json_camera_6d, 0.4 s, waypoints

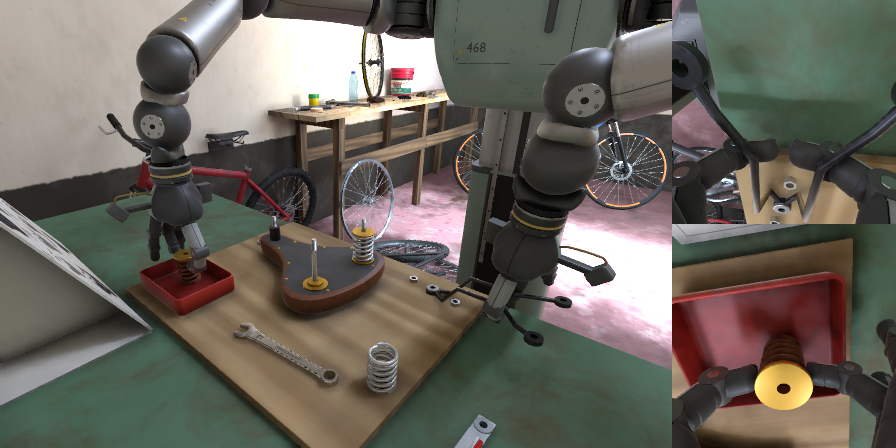R -250 68 651, 0 92 40, -70 -28 65, 30, tips 0 -26 129, 23 77 145, 0 22 130, -23 78 145. L 240 124 558, -3 84 55, -71 37 -60, 6, tips 0 12 129, 23 -102 129, 0 -11 131, -23 -102 129. Base. Camera 368, 0 -92 -40
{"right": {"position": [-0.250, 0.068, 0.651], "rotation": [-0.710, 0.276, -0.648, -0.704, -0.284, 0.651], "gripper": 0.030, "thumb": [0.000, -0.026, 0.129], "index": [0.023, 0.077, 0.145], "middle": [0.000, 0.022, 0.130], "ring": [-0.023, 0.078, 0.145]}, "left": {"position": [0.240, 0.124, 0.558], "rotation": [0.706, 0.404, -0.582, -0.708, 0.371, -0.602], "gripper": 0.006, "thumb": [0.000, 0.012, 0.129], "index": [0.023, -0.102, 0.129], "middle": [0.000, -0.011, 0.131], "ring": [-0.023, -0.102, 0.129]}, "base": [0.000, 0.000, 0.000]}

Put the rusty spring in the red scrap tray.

{"right": {"position": [-0.250, 0.069, 0.651], "rotation": [-0.704, 0.278, -0.653, -0.710, -0.281, 0.646], "gripper": 0.029, "thumb": [0.000, -0.027, 0.129], "index": [0.023, 0.077, 0.145], "middle": [0.000, 0.022, 0.131], "ring": [-0.023, 0.079, 0.145]}, "left": {"position": [0.240, 0.124, 0.557], "rotation": [0.706, 0.404, -0.581, -0.708, 0.371, -0.601], "gripper": 0.005, "thumb": [0.000, 0.012, 0.129], "index": [0.023, -0.102, 0.129], "middle": [0.000, -0.010, 0.130], "ring": [-0.023, -0.103, 0.129]}, "base": [0.000, 0.000, 0.000]}
